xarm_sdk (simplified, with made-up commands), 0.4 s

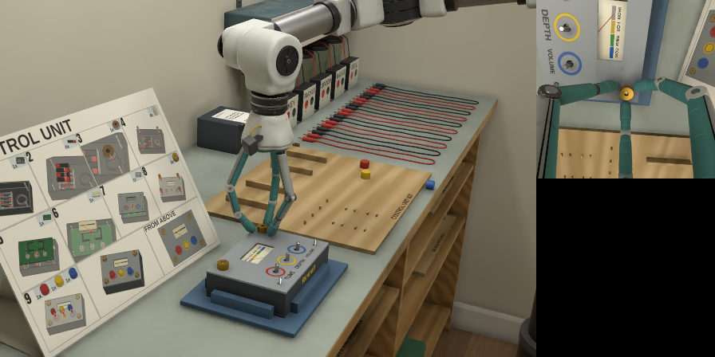R 502 132 68, 0 0 -100, 91 -42 0, 25, tips 0 -19 199, 16 9 199, -16 9 199. Base. Camera 45 1179 616, 37 -85 -37, -91 -41 5
arm.set_servo_cartesian([501.8, 132.3, 68.5, 179.9, 0.1, 65.0])
arm.set_gripper_position(120)
arm.move_thumb(0.0, -18.8, 199.3)
arm.move_index(16.4, 9.4, 199.1)
arm.move_middle(-16.1, 9.2, 199.3)
base.move(0.0, 0.0, 0.0)

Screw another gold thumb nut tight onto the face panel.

arm.set_servo_cartesian([501.8, 132.0, 68.0, 180.1, 0.1, 130.8])
arm.set_gripper_position(83)
arm.move_thumb(0.0, -13.7, 199.3)
arm.move_index(12.4, 7.4, 199.1)
arm.move_middle(-12.1, 7.2, 199.3)
base.move(0.0, 0.1, 0.0)
